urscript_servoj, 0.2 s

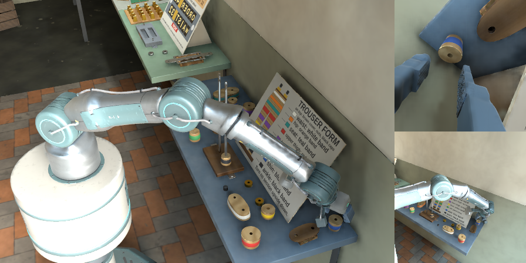R joints 45 65 55 39 57 -95, 668 -447 68, 47 27 -84, -50 87 1, 46. Torso joints 109. Base. Camera -8 -1138 1041, 29 74 -60, 92 -39 -4
servoj([0.7797, 1.1339, 0.9537, 0.6737, 1.0005, -1.6584])
rq_move(124)
set_torso([0.109])
set_base([0.000, 0.000, 0.0000])

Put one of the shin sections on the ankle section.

servoj([0.7796, 1.1426, 0.9493, 0.6757, 0.9969, -1.6621])
